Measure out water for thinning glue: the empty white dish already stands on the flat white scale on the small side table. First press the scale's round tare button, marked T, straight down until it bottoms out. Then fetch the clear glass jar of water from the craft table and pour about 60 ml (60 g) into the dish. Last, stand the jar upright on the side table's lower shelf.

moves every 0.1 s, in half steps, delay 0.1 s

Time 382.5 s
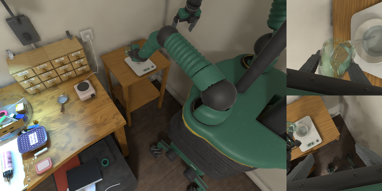C554 R554640462491596526595500532110e616535405 L475699492465550580504585448064e525603396

L504494500497504508500
L502494500497506508500
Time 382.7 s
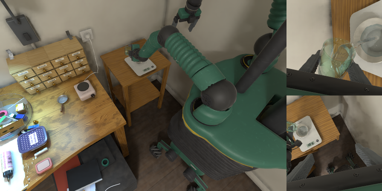C554 R554640462491596526595500532110e616535405 L475699492465550579500585447064e526603397

L502496500497506508500
hold
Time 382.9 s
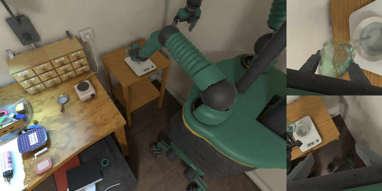C554 R554640462491596526595500532110e616535405 L475698493466550580496584446064e526603397

L500496496503494492500
L497494492511486479500
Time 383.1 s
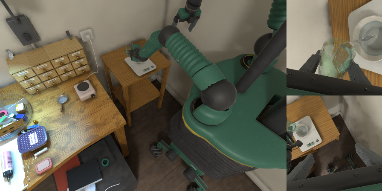C554 R554640462491596526595500532110e616535405 L475699493465550579499584446064e526603397

L495492490512484473500
L495492490512482471500
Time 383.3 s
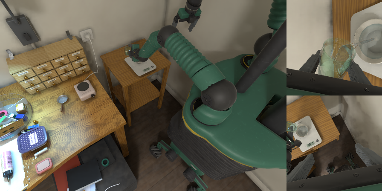C554 R554640462491596526595500532110e616535405 L475698492465550580511586451064e524603396

L497492490512482471500
L499494490514482471500
